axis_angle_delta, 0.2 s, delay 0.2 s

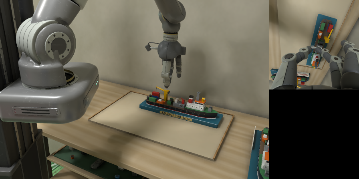R 407 398 170, 0 0 -100, 26 97 0, 10, tips 0 -19 176, 30 95 176, 0 14 179, -30 101 174. Base. Camera 332 -660 567, -6 92 -39, 100 7 1

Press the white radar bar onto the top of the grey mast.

position: 9.9 -1.1 1.2; rotation: 0.03 -0.02 -1.00 7.8; gripper: 0.0; thumb: 0.0 1.9 -0.8; index: 0.0 0.0 0.0; middle: 0.0 -2.8 -1.5; ring: 0.0 -0.1 0.1
base: 0.0 0.0 0.0
